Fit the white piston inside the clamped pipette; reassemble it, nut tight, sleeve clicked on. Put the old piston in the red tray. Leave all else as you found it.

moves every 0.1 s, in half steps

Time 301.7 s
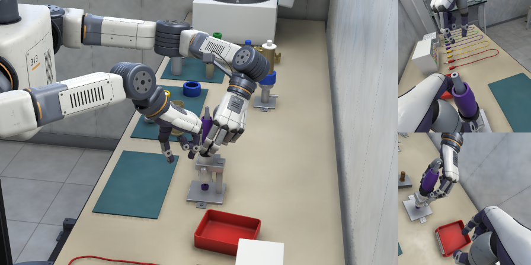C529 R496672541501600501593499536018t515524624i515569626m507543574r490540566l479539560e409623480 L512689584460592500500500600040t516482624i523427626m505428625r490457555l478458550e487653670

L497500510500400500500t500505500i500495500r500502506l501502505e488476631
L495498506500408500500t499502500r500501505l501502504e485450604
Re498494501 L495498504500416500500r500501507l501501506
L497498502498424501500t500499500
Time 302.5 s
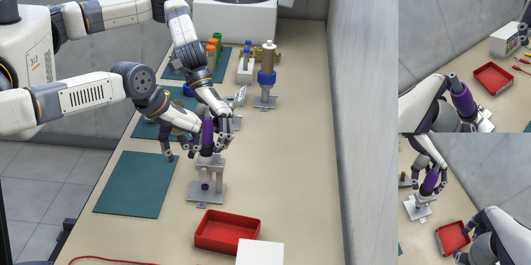C529 R496671541501600500593499536018t515524624i515569626m507543574r490540566l479539560e408622480 L511689585481591464411500546047t515484624i523423626m506423626r490460566l478461559e483635695

L496500501500426500500
L496498501500416500500
L496500498500400500500e517492420
L495500496500390500500e516488385
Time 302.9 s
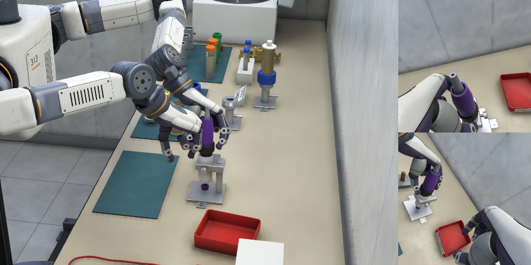C529 R496671541501600500593499536018t515524624i515569626m507543574r490540566l479539560e408622480 L511689585501591459400500497046t515484624i523423626m506423626r490460566l478461559e485633686

L492500493500384500500
L494498495500396500500e504500375
L492500496501420502500e497504400
L496500498501448502500
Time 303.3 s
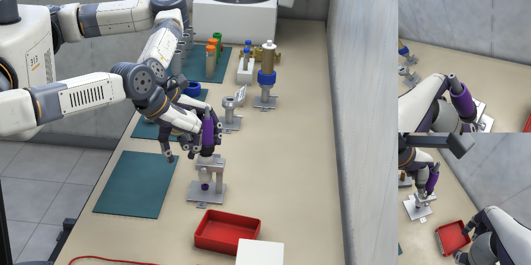C529 R496672541501600500593499536018t515524624i515569626m507543574r490540566l479539560e408622480 L510689584529591470428500430046t515484624i523423626m506423626r490460566l478461559e486632663

L497502500501474502500
hold
hold
hold
Lt500495500i501505500m500506500
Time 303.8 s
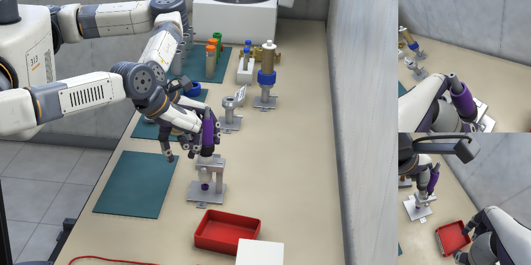C529 R496672541501600500593499536018t515524624i515569626m507543574r490540566l479539560e408622480 L510689584530591473433500425046t515484624i523423626m506423626r490460566l478461559e486633659

hold
Lt500495500i500506500m500506500
Lt500496500i500506500m500501499
Lt500496500i500506500
Lt500492498i499504499m500506498r500500499
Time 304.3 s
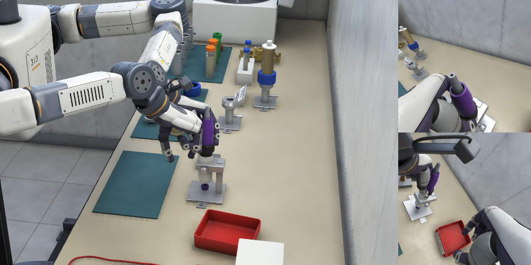C529 R496672541501600500593499536018t515524624i515569626m507543574r490540566l479539560e408622480 L510689585530591473433500425036t515479625i524429626m506427625r490460566l478461559e486633659

Lt501483496i498508498m499511497r500500497l501500497
Lt502481495i498510497m499511497
L500500500500510500500t502480495i499511497m500511497r500500497
L501500502500530500500t502479495i499512497m500512497r500500497l501500498
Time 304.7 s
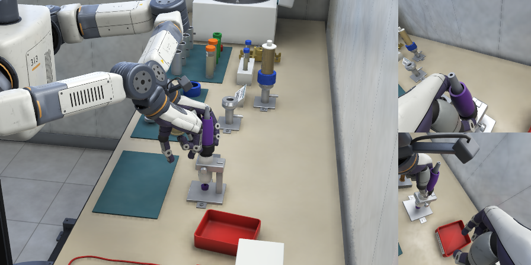C529 R496672541501600500593499536018t515524624i515569626m507543574r490541566l479539560e408622480 L510689585529591472430500429033t515477624i524430625m506429625r490460562l479461557e486633660

L504500502500558500500l501500498
L507500502500586500500r500500497l500500498e501490604
L508500504499606498500t502479494l500500498
L508500501499616498500m500511497r500499497l500500498e486506628
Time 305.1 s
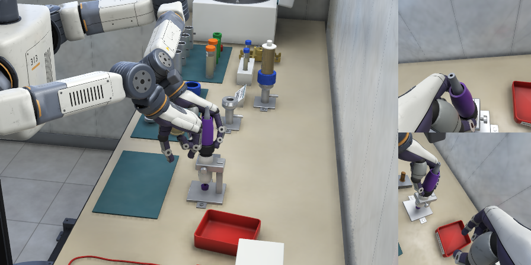C529 R496671541502600500593498536018t515524624i515569626m507543574r490540566l479539560e408622480 L511689585511592461404500472033t515478624i524430625m506430625r490460560l479460554e486632678

L507500500500612500500t502475493i498512497m500512496l500499498
L507500500500594500500t502473492i498513497m500513496r500499498l500499498e483492570
L506500498498578501500t502472491i498514496m500514495r500499498
L506500498498570501500l500499499
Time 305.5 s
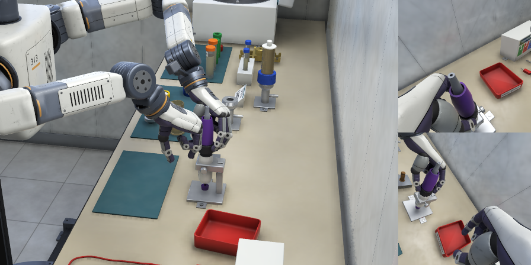C529 R496671541501600500593498536018t515524624i515569626m507543574r490540566l479539560e408622480 L511689585485592463408500538032t516477624i524430625m506430625r490459557l479459552e483631694

L506500498498566501500r499499499
L505500496499566498500
L505498496499564498500e510564490
L506500495500568500500e514594475
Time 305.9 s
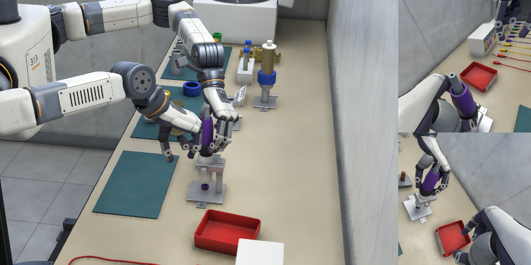C529 R496672541501600500593499536018t515524624i515569626m507543574r490540566l479539560e408622480 L511689585468591475438500578032t516478624i524430625m506431625r490458556l478459551e483638694

L506500495500580500500e516592445
L505500494500592500500
L502500493500600500500t500471490m500512496r500499500
L501500492500606500500
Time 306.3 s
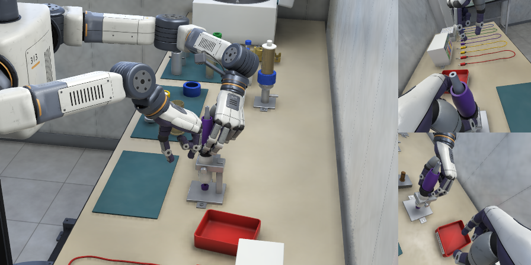C529 R496671541501600500593499536018t515524624i515569626m507543574r490540566l479539560e409621480 L511689584460592498496500600032t517477624i524430625m506431625r490458556l478459551e487652680

L500500493500594500500t499472491
L498498494500572500500
L498498497500540500500
L499498498503518500500
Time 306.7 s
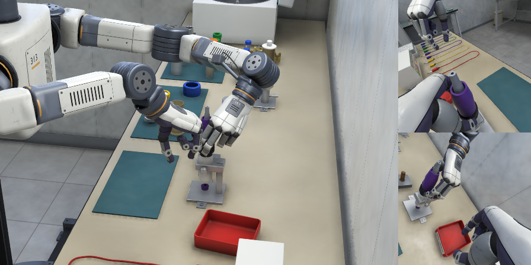C529 R496672541501600500593499536018t515524624i515569626m507543574r490540566l479539560e409621480 L511689584462591514537502593032t516478624i524430625m506431625r490457556l478459551e486652658

hold
hold
L500500500502498499500t499475493i499512497m500510497
L500500500502492499500t499489498i500505499m500504499
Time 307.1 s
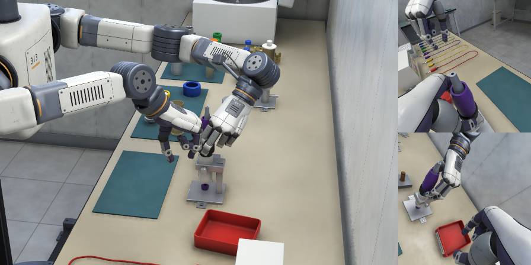C529 R496671541501600500593499536018t515524624i515569626m507543574r490540566l479539560e409621480 L511689584462592515537501593032t516478624i524430625m507431625r490457556l478459551e486652656

L501500502500476500500t500501500i500499500m500499500e506500545
L502500503500454500500t500503500i499497500m500497500
L503500508501424502500t501504500i499495500m500495500
L502500509501404502500t500505500i500493500m500493500r500501502l500501501
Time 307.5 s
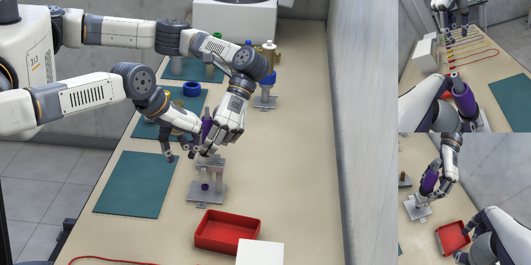C529 R496672541501600501593499536018t515524624i515569626m507543574r490540566l479539560e408622480 L512689584460592504508500600039t516482624i523427625m507427625r490457556l478459551e487652671

L499500508500402500500i500495500m500495500r500502506l501502505e487470630
L495498506499408498500t499501500i500498500
L496498505500416500500
L495498504498422501500r500500502l500500502
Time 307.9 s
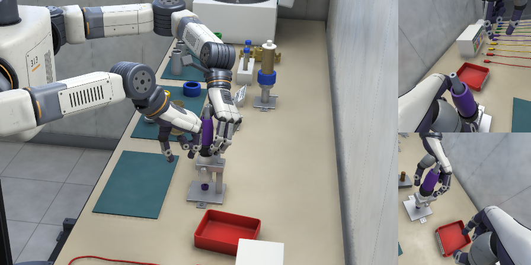C529 R496671541501600500593499536018t515524624i515569626m507543574r490540566l479539560e408623480 L511689585467592477441499581047t515484624i524423625m507422625r490459562l479461556e484645692

L497500502498430501500r500500502l500500502
L494500502498434501500r500500502e492460516
L494500502500432500500r500500502l500500502e498484501
L496500501500428500500r500500502
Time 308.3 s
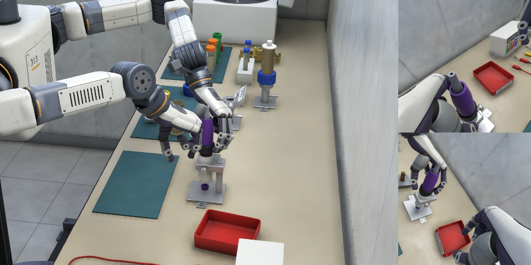C529 R496671541501600500593499536018t515524624i515569626m507543574r490540566l479539560e408622480 L510690585481592464411500546047t515484624i524423625m507422625r490459565l478461559e483636696

L497500500500424500500
L497498500500414500500l501500501
L496500498500398500500e518490414
L493500498500388500500
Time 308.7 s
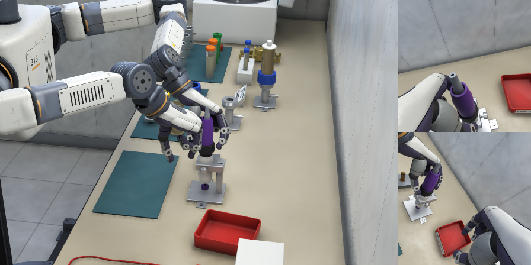C529 R496671541501600500593499536018t515524624i515569626m507543574r490540566l479539560e408622480 L511689585506591460401500485047t515484624i524423625m507422625r490459566l479461560e485636686

L492500496500386500500e512494369
L494500495500398500500e504500375
L494500495503422500500
L496502498503452500500
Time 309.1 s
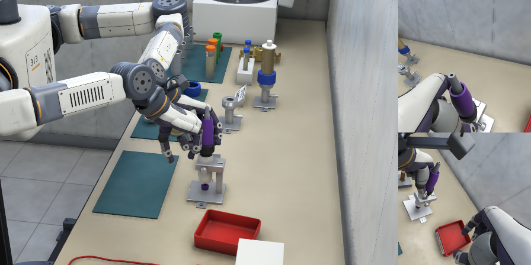C529 R496672541501600500593499536018t515524624i515569626m507543574r490540566l479539560e408622480 L510689584528591469426500433047t515484624i524423625m507422625r490459566l479461560e487636663

L497502500501478502500
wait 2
L500500500500500500500
hold
Lt500495500i500505500m500505500
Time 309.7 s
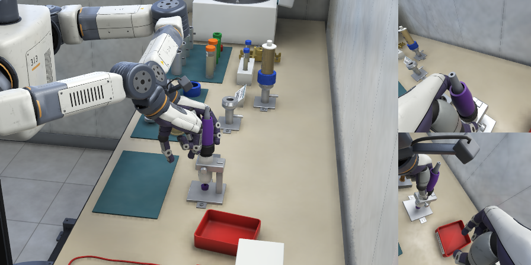C529 R496672541501600500593499536018t515524624i515569626m507543574r490540566l479539560e408622480 L510689585530591473433500426047t515484624i524423625m507422625r490459566l479461560e486636660

hold
Lt500495500i500505500m500505500
Lt500495500i500505500m500505500
Li500505500m500505500
Lt500495499i500503499m500503499
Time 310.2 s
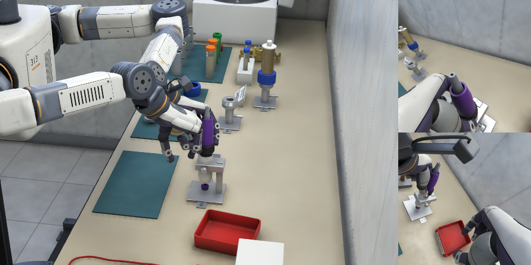C529 R496672541501600500593499536018t515524624i515569626m507543574r490540566l479539560e408622480 L510689585530591473433500426035t515479625i524429626m507429626r490459566l479461560e486636660

Lt501484496i499507498m499507497r500500498l500500498
Lt502473492i498512497m499512495r500500497
L500500500500504500500t502472491i498513496m499513495l501500497
L501498502500522500500t502472491i499515496m500515495r500500497
L502498503500544500500r500500497l501499497
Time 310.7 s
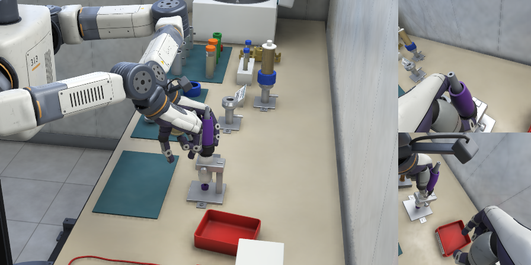C529 R496672541501600500593499536018t515524624i515569626m507543574r490540566l479539560e408622480 L510689584529591471429500429032t515477624i523430625m506429625r490459563l479461557e487636661

L505498504500576500500e501486592
L508500504499598498500t502476493i498513497m499513496r500500497l500500498
L508500504499612498500t502474492m499514496l500500498e488500634
L510500503500616500500t503472491i498514496m500514495r500499497l500500498e482504619
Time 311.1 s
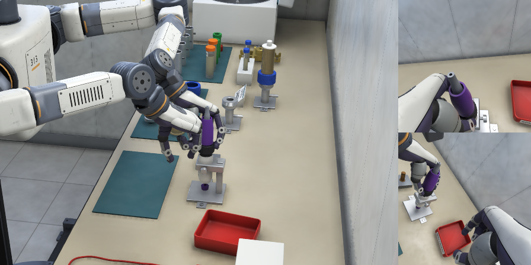C529 R496671541501600501593498536018t515524624i515569626m507543574r490540566l479539560e408622480 L510690585510591461403500474032t515477624i524430625m506430625r490459560l479460554e486635683

L508500501500600500500t502472491l500499498e481494584
L507500500499584498500r500499498
L506498498497574500500
L506498498498570501500
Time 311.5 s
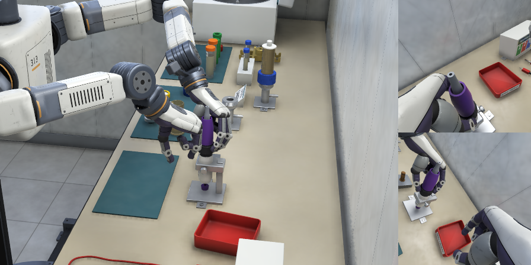C529 R496672541501600500593499536018t515524624i515569626m507543574r490540566l479539560e408622480 L511690585481592464411499545032t516477624i524431625m507430625r490458557l478459552e483635695

L508498497500568500500r500499499l500499499
L506498495499566498500
L506498495499568498500e510566480
L506498495499576498500
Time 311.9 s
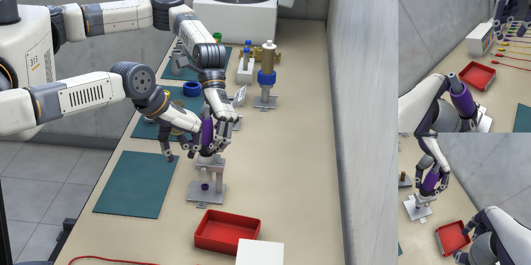C529 R496671541502600500593498536018t515524624i515569626m507543574r490540566l479539560e408622480 L511690584468592477440499580032t516477624i524431625m507430625r490458556l478458551e484643693

L506500495498584501500
L504498492498592501500
L504498492500604500500
L501498492500600500500
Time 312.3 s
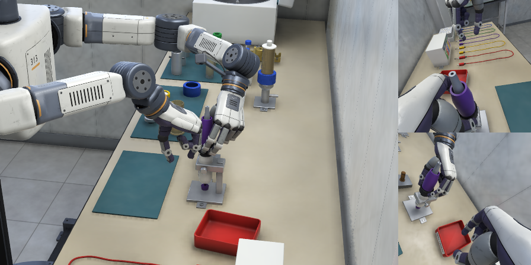C529 R496671541501600500593499536018t515524624i515569626m507543574r490540566l479539560e408622480 L511690584460591496489500599032t517477624i524431625m507430625r490458556l478458551e487652675

L500498493498580501500t499471491m499513496r499499500
L499498496500554500500
L500498497500526500500
hold
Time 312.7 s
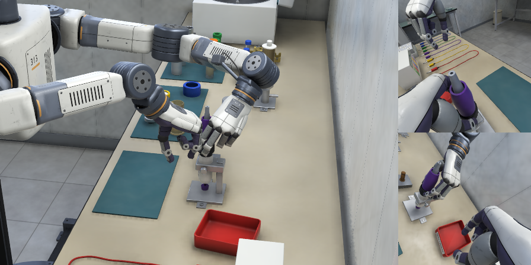C529 R496671541501600500593499536018t515524624i515569626m507543574r490540566l479539560e409622480 L511690584463592515538501592032t517477624i524431625m506430625r490457556l478458551e486652657

hold
L502498499503498500500t498477493i498511497m500510497
L502498499503494500500t499491498i499504499m500504499e500490510
L503498500501476502500t500501500i500499500m500499500
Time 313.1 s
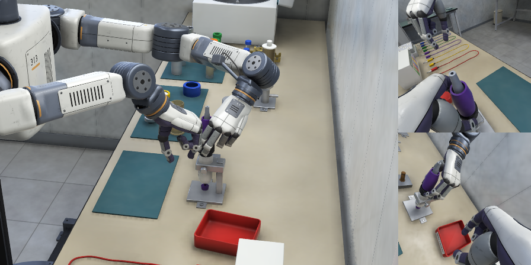C529 R496672541501600500593499536018t515524624i515569626m507543574r490540566l479539560e408622480 L511690584462591514535500593034t517479624i524430625m506430625r490457556l478458551e486651657

L502498503500454500500t500503500i500497500m500497500
L502500506502424499500t501504500i500495500m500495500
L499500508502402499500t500505500i500493500m500493500r500500503l500501501e496498641
L497500510500398500500t499504500i500496500m500495500r500502506l501502505e488468631
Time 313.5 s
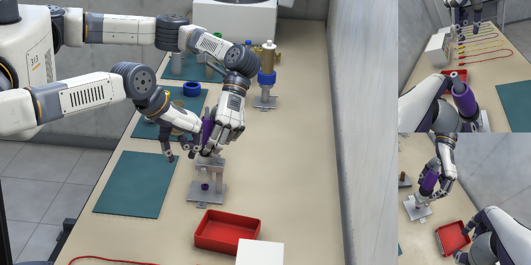C529 R496671541501600501593499536018t515524624i515569626m507543574r490540566l479539560e408622480 L512690584461592493482499598046t517484625i524424625m506424625r490457558l478459552e487652678

L496498508498408501500t498501500i500498500m500498500r500501504l500501504e484448599
L496500505498416501500r501503504l500501503e484440569
L497500502498424501500r501502504l501502503
L495500504498432501500
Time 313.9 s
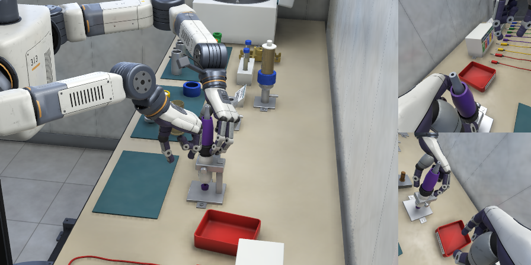C529 R496672541501600501593499536018t515524624i515569626m507543574r490540566l479539560e408622480 L511690585469592475436500577047t515484625i524423625m506423625r490460563l478461556e484640694

L494500502498434501500r500500502l501501502e493458510
L494500502500432500500r499499501l500500501e497478500
L497500502500428500500r499499501
L498498501500424500500l500499501
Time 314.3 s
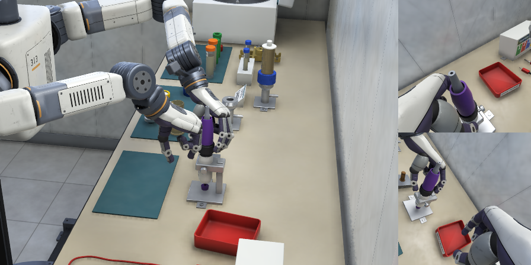C529 R496672541501600500593499536018t515524624i515569626m507543574r490540566l479539560e408622480 L511690585484592463408500540047t515484625i524423625m506423625r490460565l479462558e483635695

L496498498500414500500r500500501
L493498498500398500500l500499501e518492414
L492500496500388500500
L494500495500386500500e512496369
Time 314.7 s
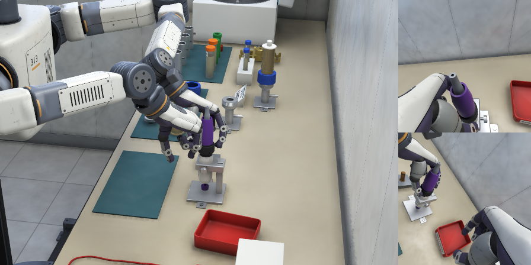C529 R496671541501600500593499536018t515524624i515569626m507543574r490540566l479539560e408622480 L511689585510591460403500475047t515484625i524423625m506423625r490460566l478461559e486633680

L494502495501398502500e504502375
L495502496501422502500e498508404
L496502498501452502500
L497502500503478500500
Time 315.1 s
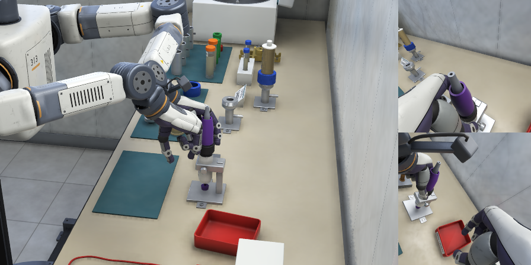C529 R496672541501600500593499536018t515524624i515569626m507543574r490540566l479539560e408622480 L510689584529591471431499428047t515484625i524423625m506423625r490460566l478461559e486635661

hold
L498500501500498500500
hold
hold
Lt500495500i500505500m500505500
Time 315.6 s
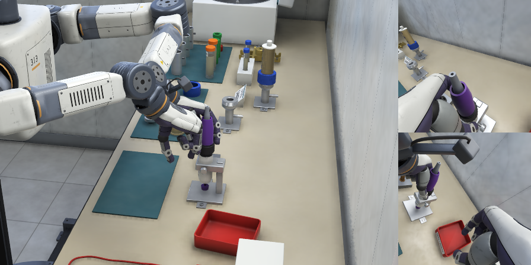C529 R496672541501600500593499536018t515524624i515569626m507543574r490540566l479539560e408622480 L510689585531591473433500425047t515484625i524423625m506423625r490460566l478461559e486635659

hold
Lt500495500i500505500m500505500
Lt500495500i500504500m500505500
Lt499496500i500505500m499500500
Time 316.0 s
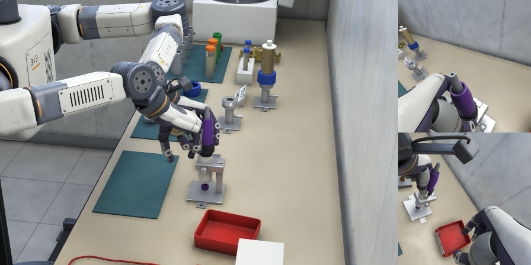C529 R496672541501600500593499536018t515524624i515569626m507543574r490540566l479539560e408622480 L510689585531591473433500425037t516479625i524428625m506428625r490460566l478461559e486635659

Lt500496499i499502500m500502499
Lt501485496i499506498m500507497r500500498l501500498
Lt502475493i498512497m500513496r500500497
L500500500500504500500t502473491i498514496m499514495r500500497l501500497
L501500502500522500500t502473491i498515496m499515495r500500497
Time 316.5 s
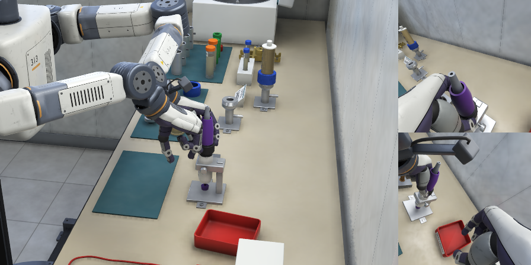C529 R496672541501600500593499536018t515524624i515569626m507543574r490540566l479539560e408622480 L510690584530591472433500426032t516476624i524430625m506429625r490460564l479461557e486635660

L502500503500546500500r500500497l501500498
L505500504500576500500r500500497l500500498e501484592
L508500504500600500500r500500497l500500498
L510500503500614500500e488500631
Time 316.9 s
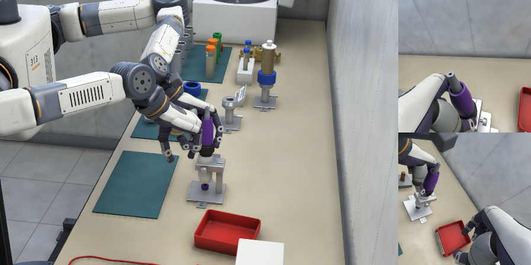C529 R496672541501600501593498536018t515524624i515569626m507543574r490540566l479539560e408622480 L510690584518591464410500456032t516476624i524430625m505429624r490460561l479461555e486633675

L510500503500616500500i499513497m500514496r500499497l500499498e483510620
L508500501497602500500e482500586
L507500500497584500500
L506500498498574501500t500473491r500499498l500499499
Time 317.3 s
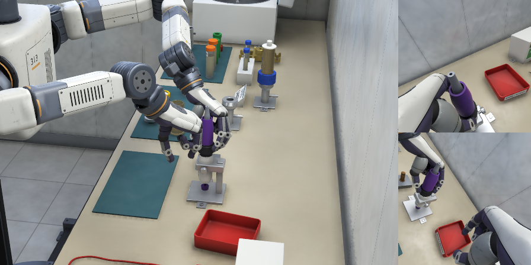C529 R496671541502600500593498536018t515524624i515569626m507543574r490540566l479539560e408622480 L511690585486592462406500534031t516476624i524430625m505430625r490459558l479460552e483633693

L506500498500570500500
L508500497499566498500
L508500497499564498500r500498499l500499499e506552495
L506498495500566500500e511584482
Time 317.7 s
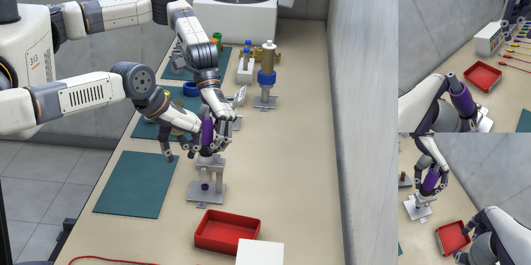C529 R496671541501600500593498536018t515524624i515569626m507543574r490540566l479539560e408622480 L511690584471592472431500572032t516477624i524431625m505430625r490458556l478459551e483638695

L506500495501576502500e514594455
L506500495500588503500e516568425
L505500494498598501500
L504500492498606501500
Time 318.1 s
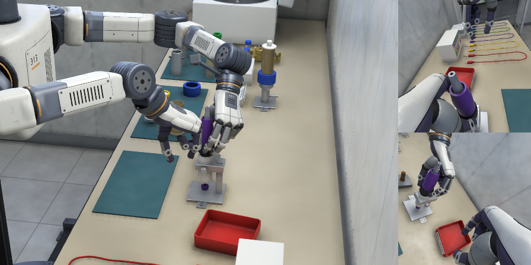C529 R496672541501600500593499536018t515524624i515569626m507543574r490540566l479539560e408622480 L511690584460592493482500598032t516477624i524431625m506430625r490457556l478458551e486652682

L501500492498598501500
L500500493500578500500
L499498496500550500500t499472491m500512496
L500498497501524502500
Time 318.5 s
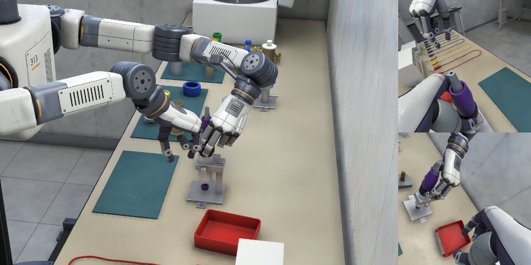C529 R496671541501600500593499536018t515524624i515569626m507543574r490540566l479539560e409622480 L511690584462592513535501594032t517477624i524431625m506430625r490457556l478458551e487652658

hold
hold
hold
L502498499502498499500t498479494i498510497m500509497
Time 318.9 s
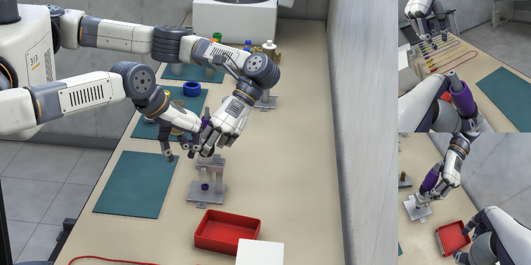C529 R496671541501600500593499536018t515524624i515569626m507543574r490540566l479539560e408622480 L511690584462591515539501592032t517477624i524431625m506430625r490457556l478458551e486652656

L502500499502492499500t499493498i499503499m500503499
L503498500503474500500t500501500i500499500m500499500e506500541
L504500502501454502500t500503500i500497500m500497500
L502500506501424502500t500504500i500495500m500495500
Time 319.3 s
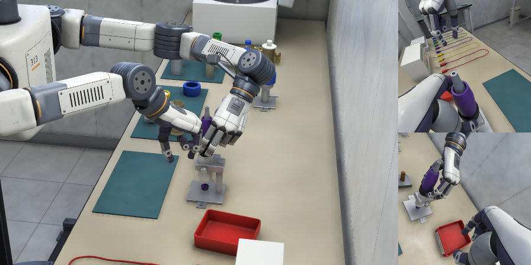C529 R496672541501600501593499536018t515524624i515569626m507543574r490540566l479539560e408622480 L512690584460591507517500599038t516481624i524428625m506428625r490457556l478458551e487653664

L499500508500404500500t499505500i500493500m500494500r500502504l501502503e496498641
L497498510500400500500t499504500i500495500l500501503e488468634
L496498508500408500500t499502500r500502507l501502506e486450598
L495500504500414500500t499500500r500500504l500501504e484444575
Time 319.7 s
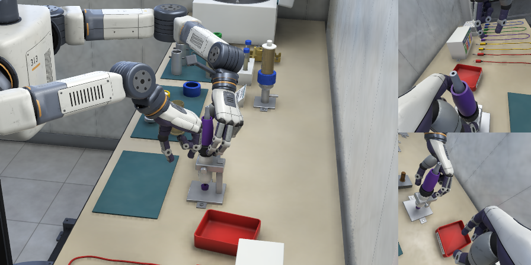C529 R496671541501600500593498536018t515524624i515569626m507543574r490540566l479539560e408622480 L511690585464592482453499588047t516485624i524422625m506423625r490459562l479460556e485648689

L497500502498424501500r500500502l500500503
L495500504498432501500r500500502l500500502e489438526
L495498504498436501500t500499500e490428510
L494498502500434500500r500500502
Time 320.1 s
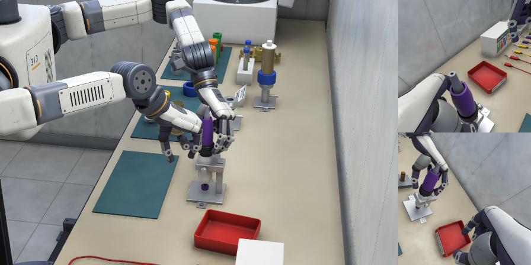C529 R496672541501600500593499536018t515524624i515569626m507543574r490540566l479539560e408622480 L511690585477591467418500557047t515484624i524422625m506423625r490459564l478460558e483636695

L496500501500430500500r500500502l501500501
L497500500500426500500
L497500500498418501500
L494500499498402501500l500501501e516490421
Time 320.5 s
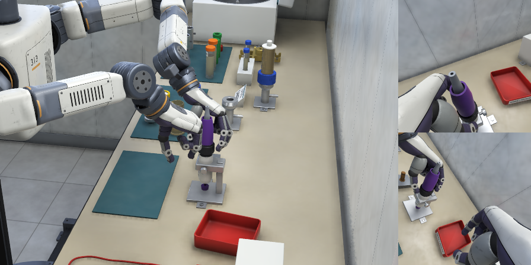C529 R496672541501600500593499536018t515524624i515569626m507543574r490540566l479539560e408622480 L511690585493591460401500516046t515484624i524422625m506423625r490459566l479460559e484632690

L493500498500390500500
L492498496502386499500e512492369
L492500493501394502500e504502372
L494500495501418502500e498506397
